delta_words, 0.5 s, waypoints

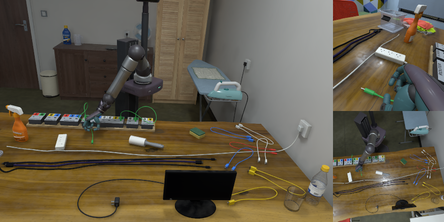R -411 847 1381, 10 90 -42, -97 0 -23, 10, tips 18 29 106, 17 65 108, 7 43 74, -10 40 66, -21 39 59. Base. Camera 1647, 3 43 90, 100 -7 0

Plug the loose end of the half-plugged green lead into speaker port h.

R right 11 down 50 near 44 tipnear 3 cw 1 tipright 1 close 1t500500500i500501500m500500500l500500500
